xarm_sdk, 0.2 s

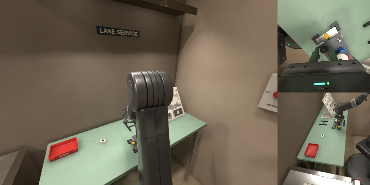R 454 183 60, 0 0 -100, 94 33 0, 33. Base. Camera -80 28 606, 90 27 -35, 29 -96 0
arm.set_servo_cartesian([454.1, 183.4, 59.9, 179.7, 0.0, 109.5])
arm.set_gripper_position(253)
base.move(0.0, 0.0, 0.0)

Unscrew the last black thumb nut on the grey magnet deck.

arm.set_servo_cartesian([453.7, 183.8, 59.5, 179.8, 0.1, 80.0])
base.move(0.0, 0.1, 0.0)
